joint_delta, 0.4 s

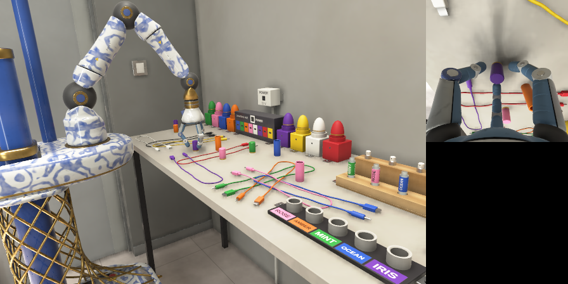R joints 6 31 -10 117 8 33 11, 455 -99 32, 0 -1 -100, 85 -53 1, 47, tips 0 -30 147, 28 16 147, -28 16 147. Torso joints 554. Base. Camera -88 -1195 360, 48 84 -26, 86 -51 -7

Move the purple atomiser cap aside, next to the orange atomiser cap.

R500500500500500500500460t500515500i486492500m514492500 B500500500
